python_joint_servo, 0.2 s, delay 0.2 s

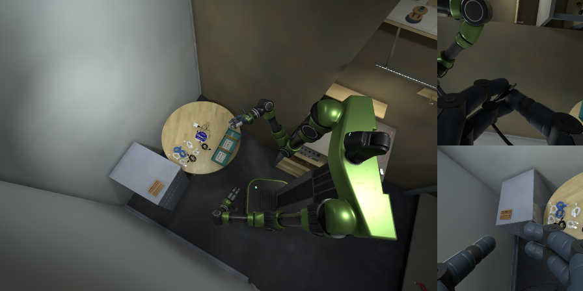R joints 39 -3 138 82 -90 97, 494 -296 796, 79 21 -57, -16 -84 -53, 30, tips 0 -24 145, 12 23 146, -12 23 146. L joints 3 13 60 45 -104 -123, 407 42 498, -49 -87 8, -4 -6 -100, 0, tips 0 3 144, 12 -10 147, -12 -1 145. Torso joints 822. Base. Camera 523 303 1984, 3 -36 -93, -99 -10 1
right.servo_j([0.685, -0.045, 2.415, 1.424, -1.564, 1.689])
right.gripper.move(0.030)
right.move_thumb(0.000, -0.024, 0.145)
right.move_index(0.012, 0.023, 0.146)
right.move_middle(-0.012, 0.023, 0.146)
left.servo_j([0.045, 0.224, 1.054, 0.790, -1.817, -2.143])
left.gripper.move(0.000)
left.move_thumb(0.000, 0.003, 0.144)
left.move_index(0.012, -0.010, 0.147)
left.move_middle(-0.012, -0.001, 0.145)
torso.move(0.822)
base.move(0.000, 0.000, 0.000)

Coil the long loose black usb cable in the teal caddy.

right.servo_j([0.682, -0.044, 2.413, 1.421, -1.562, 1.689])
left.servo_j([0.091, -0.285, 1.794, 0.896, -1.175, -1.676])
left.move_thumb(0.000, -0.008, 0.138)
left.move_index(0.012, 0.002, 0.142)
left.move_middle(-0.012, 0.006, 0.141)
